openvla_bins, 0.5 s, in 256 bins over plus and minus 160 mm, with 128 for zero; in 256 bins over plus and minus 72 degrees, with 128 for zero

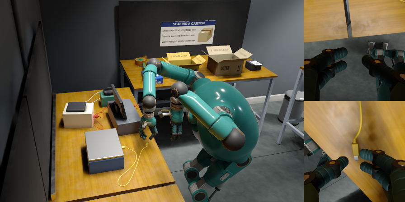R -25 209 1651, -4 87 50, -96 -18 23, 17, tips 0 -18 144, 12 16 146, -12 16 146. L 102 159 1314, -6 88 48, -12 -48 87, 22, tips 0 20 145, 12 -19 147, -12 -19 147. Base. Camera 1050, 4 -87 -48

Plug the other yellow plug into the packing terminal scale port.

124 135 131 129 129 125 24 128 132 127 128 126 128 128 125 128 128 128 128 128 128 128 45 128 128 128 128 128 128 128 128 128 128 128 128
